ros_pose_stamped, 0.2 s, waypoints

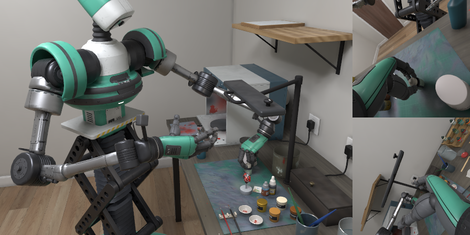R 452 -74 366, -19 97 15, 94 23 -26, 96, tips 15 -12 123, 21 106 124, 4 106 125, -13 107 122, -28 104 102. L 460 310 50, 1 -2 -100, 54 84 -1, 16, tips 14 -31 124, 24 -61 125, 7 -63 124, -10 -43 56, -22 -42 51. Camera 890 -748 708, -56 74 -37, 81 59 -4
right_pose: {position: {x: 0.4519, y: -0.0735, z: 0.3664}, orientation: {x: -0.476, y: -0.443, z: -0.401, w: 0.645}}
right_gripper: {position: 0.0960}
right_thumb: {thumb_x: 0.0150, thumb_y: -0.0120, thumb_z: 0.1231}
right_index: {index_x: 0.0211, index_y: 0.1056, index_z: 0.1242}
right_middle: {middle_x: 0.0039, middle_y: 0.1063, middle_z: 0.1253}
right_ring: {ring_x: -0.0125, ring_y: 0.1067, ring_z: 0.1216}
right_little: {little_x: -0.0281, little_y: 0.1044, little_z: 0.1022}
left_pose: {position: {x: 0.4599, y: 0.3105, z: 0.0504}, orientation: {x: 0.281, y: 0.960, z: -0.007, w: 0.009}}
left_gripper: {position: 0.0159}
left_thumb: {thumb_x: 0.0135, thumb_y: -0.0313, thumb_z: 0.1240}
left_index: {index_x: 0.0243, index_y: -0.0614, index_z: 0.1247}
left_middle: {middle_x: 0.0065, middle_y: -0.0629, middle_z: 0.1238}
left_ring: {ring_x: -0.0099, ring_y: -0.0429, ring_z: 0.0562}
left_little: {little_x: -0.0220, little_y: -0.0422, little_z: 0.0506}

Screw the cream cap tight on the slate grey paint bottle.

right_pose: {position: {x: 0.4522, y: -0.0735, z: 0.3662}, orientation: {x: -0.476, y: -0.443, z: -0.401, w: 0.645}}
left_pose: {position: {x: 0.4604, y: 0.3106, z: 0.0481}, orientation: {x: 0.280, y: 0.960, z: -0.005, w: 0.008}}
left_gripper: {position: 0.0173}
left_thumb: {thumb_x: 0.0145, thumb_y: -0.0303, thumb_z: 0.1240}
left_index: {index_x: 0.0243, index_y: -0.0634, index_z: 0.1247}
left_middle: {middle_x: 0.0065, middle_y: -0.0639, middle_z: 0.1238}
left_ring: {ring_x: -0.0100, ring_y: -0.0432, ring_z: 0.0561}
left_little: {little_x: -0.0214, little_y: -0.0414, little_z: 0.0514}
